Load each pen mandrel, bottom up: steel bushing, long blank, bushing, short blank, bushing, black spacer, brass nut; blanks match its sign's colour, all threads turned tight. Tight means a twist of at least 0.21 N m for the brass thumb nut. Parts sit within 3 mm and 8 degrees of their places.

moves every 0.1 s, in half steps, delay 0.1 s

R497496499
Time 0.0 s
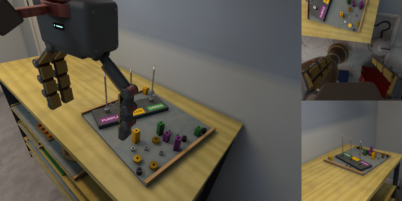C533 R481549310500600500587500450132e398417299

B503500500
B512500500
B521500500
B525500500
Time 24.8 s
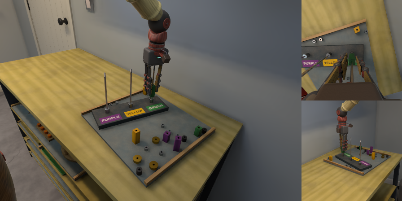C533 R510597428500600499587501550029e446469369

R518488463
R532486434
R538486417500498500494
R544492402500494500500
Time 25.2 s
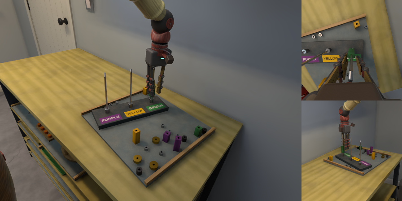C533 R514595422500600499587501550029e447467365

R545500395502490499500
R546512394502490499500
R548520398500488500500
R549528402499488498500
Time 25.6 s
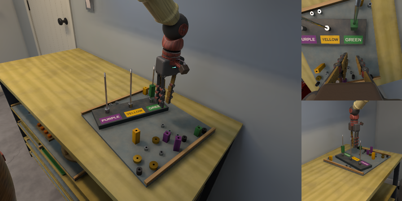C533 R524596401500600501584500555026e453465354

R547530408499490498500
R537530422499494498500
R528528439
R516524463
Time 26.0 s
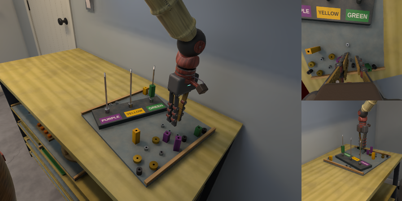C533 R534603383500600501580500561023e460468345

R507518480
R501508493
hold
hold
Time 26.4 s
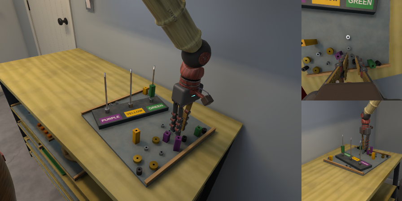C533 R536607378500600500579500561023e462471343

hold
hold
R498508501
R498520501500498500500
R496528500
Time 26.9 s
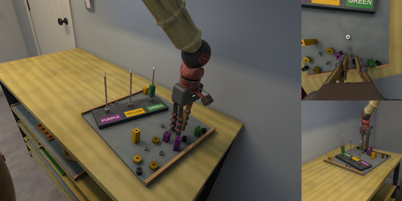C533 R536608378500600500580500561023e463472343

R497526499502500499485
R497518499
R497510499
hold
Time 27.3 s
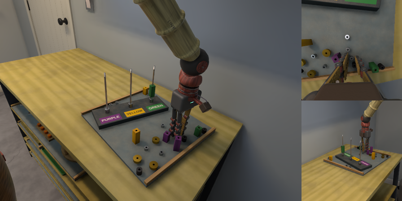C533 R536614378500600501579500561023e464476344

R497500499
hold
hold
hold
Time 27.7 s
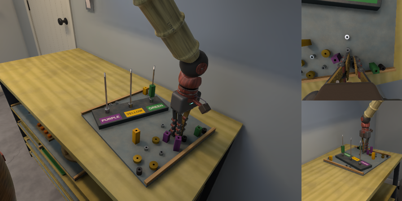C533 R536614378500600501579499561012e464476344

hold
R495474503
R491448509
R484418529
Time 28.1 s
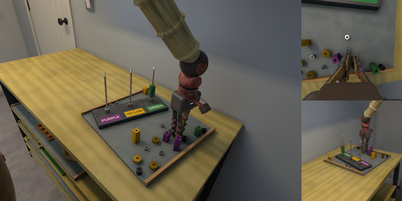C533 R536614378500600501579499561011e464475344

R472406545
R466402562498502501500
R463406569498506501500
R462410571498508501500
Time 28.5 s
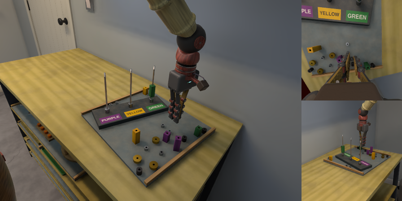C533 R532597386501600501580499561011e457464346

R462410571501508502500
R462408571501508502500
R461410570501508502500
R461414570500508500500
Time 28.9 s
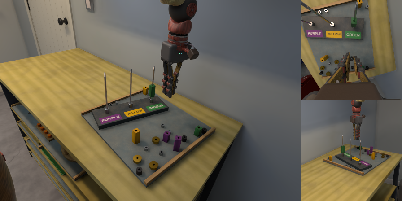C533 R525579401501600500583499556011e448456351

R461424570500506500500
R460442572500506500500
R459462575
R463484569501504502500
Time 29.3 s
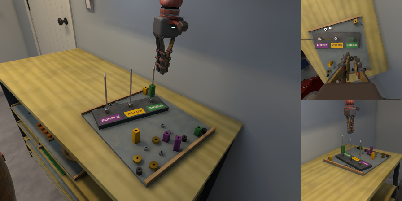C533 R517564415501600500585499552011e441451356

R468496557
R476504536
R485500522
R492498507
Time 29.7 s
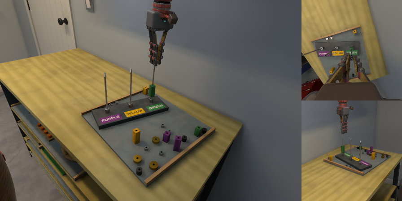C533 R511563427500600500586500550011e439453361

hold
hold
hold
hold
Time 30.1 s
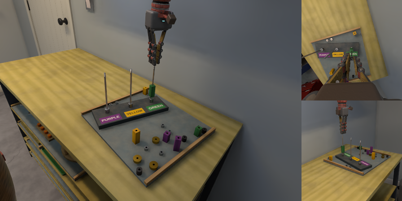C533 R510563428500600500586500550011e439453362

R497498499
R497500499
R496504497
R496506497
R496506497
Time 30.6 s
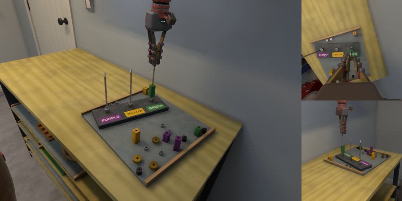C533 R510564428500600500586500550011e439453362

R497506499
R497506499
R497506499
R497506499
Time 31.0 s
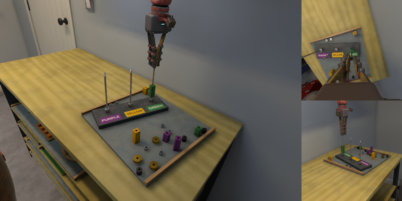C533 R510566428500600500586500550011e439454362

R496508497
R496508497
R496508497
R497504499
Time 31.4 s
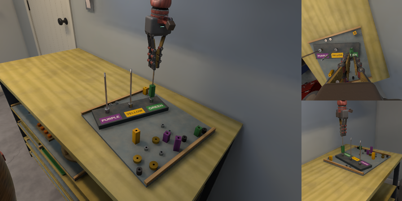C533 R510568428500600500586500550011e440455363

hold
hold
hold
R496514497
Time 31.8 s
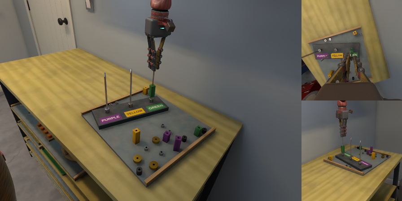C533 R510569429500600500586500550011e440456363

R496534497
R497558499
R497566499
R497562499
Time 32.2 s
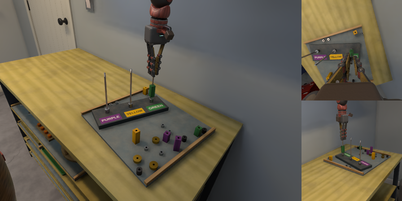C533 R510578428500600500586500550011e441459364

R496546497
R496526497
R496514497499500498512
R497506499
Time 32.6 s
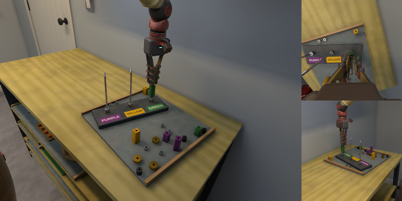C533 R510587428500600500586500550011e444464366

hold
hold
R497496499502500499500
hold
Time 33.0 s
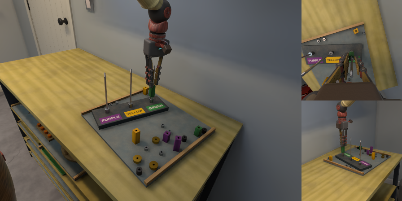C533 R510588428501600499586500550023e444465367

hold
hold
hold
R506494483
R517490465
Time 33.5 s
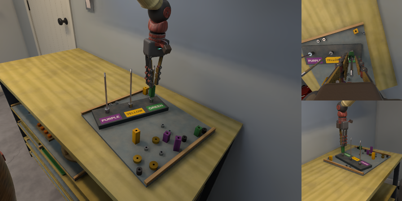C533 R510588428501600500586499550023e444464367

R531488441500498500500
R543490426500496500506
R560502419500492500500
R570514420500488500500
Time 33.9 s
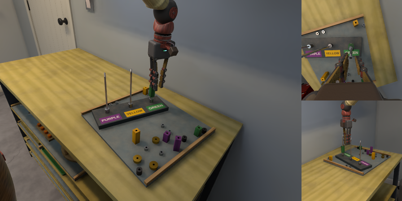C533 R516587418501600500586499552023e446462361

R578522422500484500500
R582520425500482500500
R583518427500482500500
R581516428499482498500
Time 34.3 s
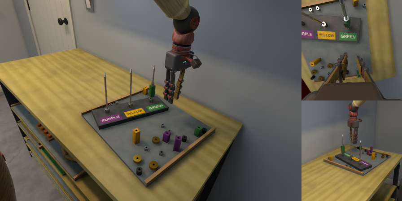C533 R532591403500600501580500560029e456468354

R578518429499482498500
R574516436499486498500
R561522445499492498500
R546524459501496497500
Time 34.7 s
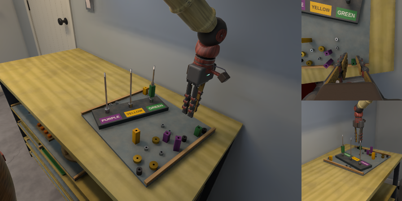C533 R549595389499600500572500569029e466477347

R525522475
R509516488
R501506497499500498500
hold
